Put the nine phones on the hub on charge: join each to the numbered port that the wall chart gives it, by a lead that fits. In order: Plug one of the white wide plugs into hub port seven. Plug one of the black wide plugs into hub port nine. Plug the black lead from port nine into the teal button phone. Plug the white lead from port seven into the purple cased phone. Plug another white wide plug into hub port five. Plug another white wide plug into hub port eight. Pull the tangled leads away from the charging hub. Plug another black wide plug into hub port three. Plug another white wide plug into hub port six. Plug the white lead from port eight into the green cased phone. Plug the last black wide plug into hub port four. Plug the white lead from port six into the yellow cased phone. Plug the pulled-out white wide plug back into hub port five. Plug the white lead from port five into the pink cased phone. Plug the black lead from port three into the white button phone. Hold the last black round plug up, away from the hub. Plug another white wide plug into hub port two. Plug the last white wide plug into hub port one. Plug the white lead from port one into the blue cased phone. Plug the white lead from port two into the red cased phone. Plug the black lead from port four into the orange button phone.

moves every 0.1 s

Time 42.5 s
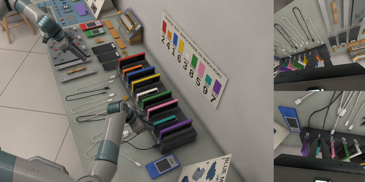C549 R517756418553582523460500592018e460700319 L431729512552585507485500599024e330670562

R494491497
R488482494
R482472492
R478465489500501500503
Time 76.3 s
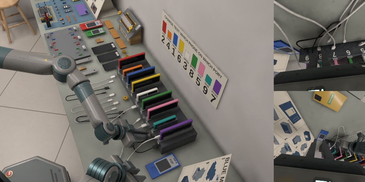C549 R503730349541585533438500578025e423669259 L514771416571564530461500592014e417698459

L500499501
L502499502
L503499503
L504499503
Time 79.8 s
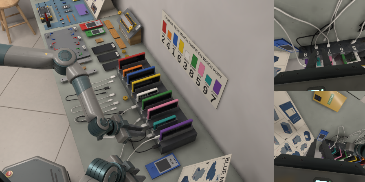C549 R502730349541585533438500578025e423669258 L506764419570565529461500592020e417693469

L473480513497510510500e496477543
L479488510496514514500
L483496508495516516500
L486504506496516516500
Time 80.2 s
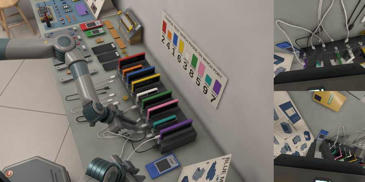C549 R502730349541585533438500578025e423669258 L499760423564575517474499597020e416686483

L489510504497512512500
L493513502498507507500
L496510501
hold
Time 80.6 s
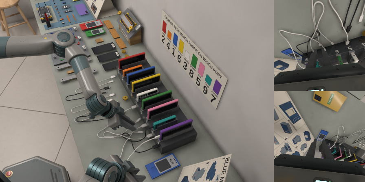C549 R502730349541585533438500578025e423669258 L496764423557582509485500599020e415685488

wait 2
L499499501
L499499501
hold
L497499500500500501500
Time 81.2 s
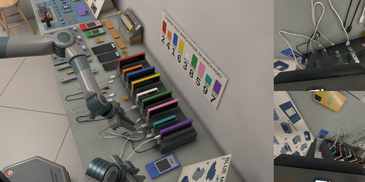C549 R502730349541585533438500578025e423669258 L496764424557582509485500599020e415686488

L489498499500499502500
L478497498499498503500
L465497497499496505500
L454498496499495506500
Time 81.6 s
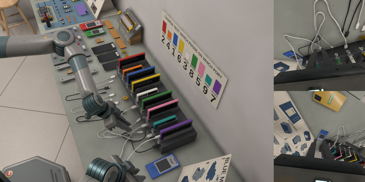C549 R502730349541585533438500578025e423669258 L489764423553584509482500598020e414685489

L444499495499495508500
L437502494498495508500
L435506495498496508500
L437511495498498508500
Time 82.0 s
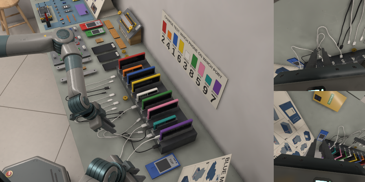C549 R502730349541585533438500578025e423669258 L469765421546588510478501597020e413685492

L448518496499499506500
L460524496499500505500
L475528498
L487527499
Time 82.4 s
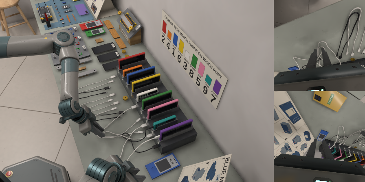C549 R502730349541585533438500578025e423669258 L457773420541591509477500597020e412690494

L493523499
L496517499
L495510498
L492504496
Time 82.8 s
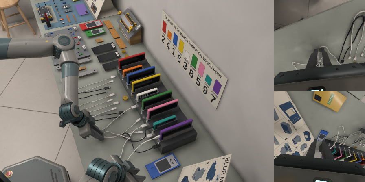C549 R502730349541585533438500578025e423669258 L456779419541591509477500597021e411694493

L486501491
L480500486e501510490
L475500481e502511486
L472500478
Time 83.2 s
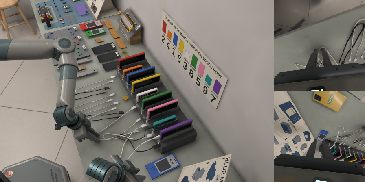C549 R502730349541585533438500578025e423669259 L451778415542590510477500597021e411696491

L471500477
L472500478
L481500485
hold
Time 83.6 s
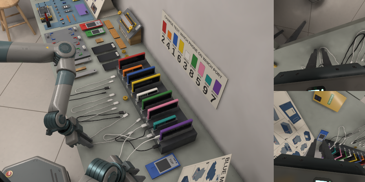C549 R502730348541585533438500578025e423669258 L443779409542590510477500597020e413698485

hold
hold
hold
hold
L498500500500500501479
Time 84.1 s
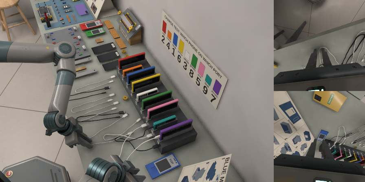C549 R502730349541585533438500578025e423669259 L443779409541591509477500597021e413699485

hold
hold
hold
L497499499
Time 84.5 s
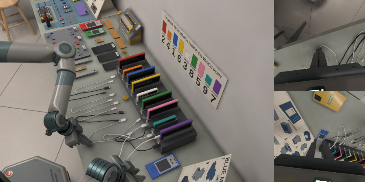C549 R502730349541585533438500578025e423669259 L443779408541591510477500597002e413699485

L494498498
L488497494
L482496490
L476496485
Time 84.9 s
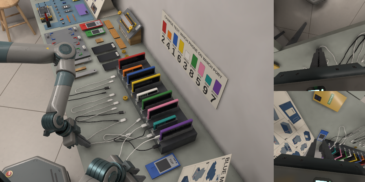C549 R502730349541585533438500578025e423669259 L440778407541591509477500597002e413699483

L472497481
L471498480
L471498480
L474499482
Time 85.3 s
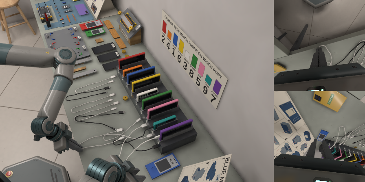C549 R502730349541585533438500578025e423669259 L431778400541591509477500597002e414701477

L476499484
L481499488
hold
hold
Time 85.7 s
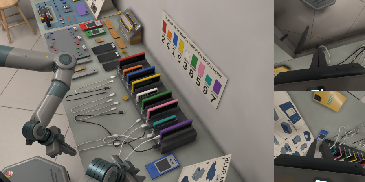C549 R502730349541585533438500578025e423669259 L425777396541591510477500597002e414703471

hold
hold
L499499500
L498499499
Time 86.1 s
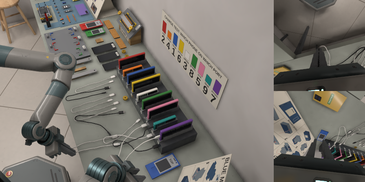C549 R502730349541585533438500578025e423669259 L424777396540591509477500597002e414703471

L493500498499500502500
L488500495499500505500
L481501493498500508500
L476501490498500510500e497511497
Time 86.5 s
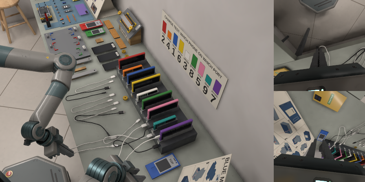C549 R502730349541585533438500578025e423669259 L421778394536593508477500597002e414704471

L472501489497500511500
L470501488497500511500
L469501487497500510500
L469501487498500508500
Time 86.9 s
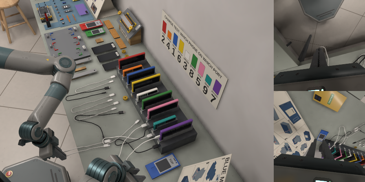C549 R502730349541585533438500578025e423669259 L412778390525597506477500597002e413708469

L471500488499500506500
L476499491
L484499494
hold
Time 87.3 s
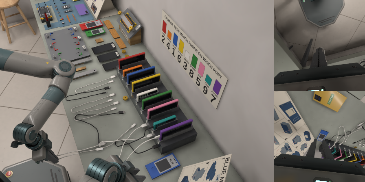C549 R502730349541585533438500578025e423669259 L404778387520598505477500597002e413710466

hold
hold
hold
hold
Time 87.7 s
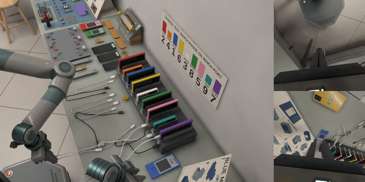C549 R502730349541585533438500578025e423669259 L404779387519598505477500597002e413710465

hold
hold
hold
hold
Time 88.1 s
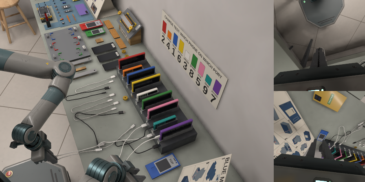C549 R502730349541585533438500578025e423669259 L404779387520598505477500597002e413710465

hold
hold
hold
hold
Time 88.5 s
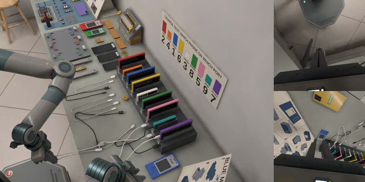C549 R502730349541585533438500578025e423669259 L404779387520598505477500597002e413710465

hold
L498500501500500499511
hold
hold
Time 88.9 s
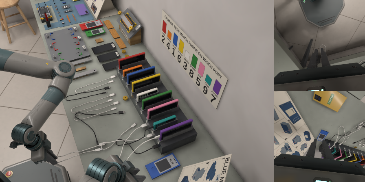C549 R502730349541585533438500578025e423669259 L404779387520598505478500597013e412711465

L499499500
L500496500
L500490501
L503483502500500500509
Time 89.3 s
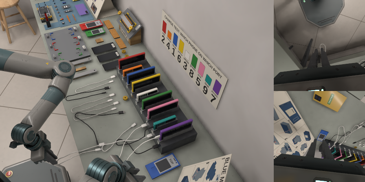C549 R502730349541585533438500578025e423669259 L404778387520598505477500597013e413710465

L509476504500502500500
L519471508500504499500
L531470513500506498500
L541472517500507497500e505472526
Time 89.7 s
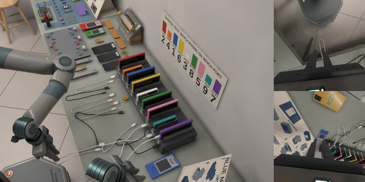C549 R502730349541585533438500578025e423669259 L409769389521598504481500598022e415703468

L551477520500509497500e502474530
L556482523501510497500
L559485524500509497500
L561489524500508497500
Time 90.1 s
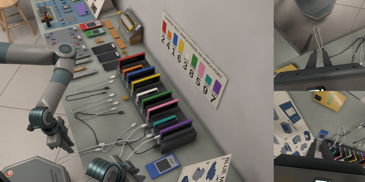C549 R502730349541585533438500578025e423669259 L427763395524597502491500600022e415694479

L562492523500506497500
L561496523500505497500
L561500523
L559503522
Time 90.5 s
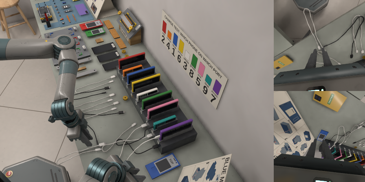C549 R502730349541585533438500578025e423669259 L448762403526596501498500600022e415689486

L555507521
L546513517
L532521512e498515497
L519527507
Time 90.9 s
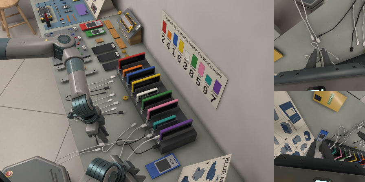C549 R502730349541585533438500578025e423669258 L465766409526596500498500600022e414690486

L508529503
L502526502
L499520501
L499513500
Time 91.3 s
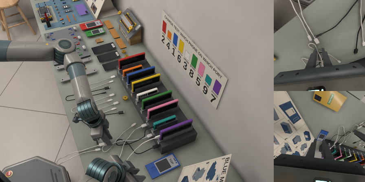C549 R502730349541585533438500578025e423669258 L467775410527596500498500600022e413696485

L499507500
hold
hold
L498499501500500500478
